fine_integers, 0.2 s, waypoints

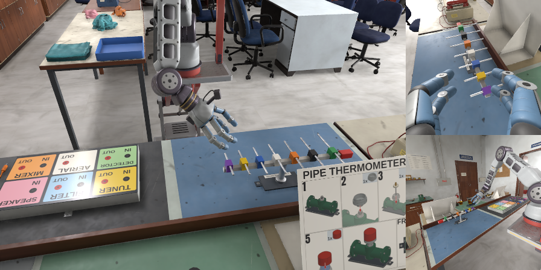R 806 69 158, 22 72 -66, 96 -30 0, 69, tips 18 -43 147, 18 42 147, -18 43 147, -18 -42 147. Base. Camera 1507 -142 681, -80 14 -59, 18 98 0
80552,6882,15797,-20016,-14738,-9029,6897,1842,-4292,14671,1842,4205,14671,-1842,4274,14672,-1842,-4200,14691,0,0,0

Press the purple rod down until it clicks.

77172,6710,18742,-22299,-12769,-9496,8890,1842,-5391,14671,1842,5404,14671,-1842,5386,14674,-1842,-5403,14693,-1,-11,1
